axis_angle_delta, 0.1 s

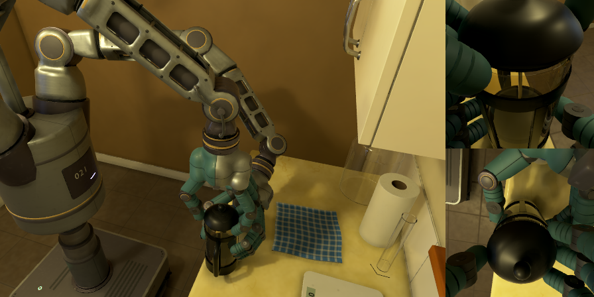R 736 -110 214, 0 -1 -100, 98 17 0, 91, tips 0 -58 231, 37 50 234, 0 61 234, -37 47 234. L 740 -97 92, -22 -86 -45, -97 25 0, 88, tips 0 58 232, 37 -56 235, 0 -58 235, -37 -57 235. Camera 915 -652 855, -25 77 -59, 95 31 1

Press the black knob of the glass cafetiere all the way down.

right position: 0.0 0.0 -0.1; gripper: 7.6; thumb: 0.0 1.9 -0.3; index: 0.0 -1.2 -0.2; middle: 0.0 -1.1 -0.1; ring: 0.0 -0.9 -0.2
left position: -0.2 0.0 -0.2; rotation: 0.44 -0.06 -0.90 0.2; gripper: 7.3; thumb: 0.0 -1.9 -0.3; index: 0.0 1.0 -0.1; middle: 0.0 1.1 -0.1; ring: 0.0 1.1 -0.1
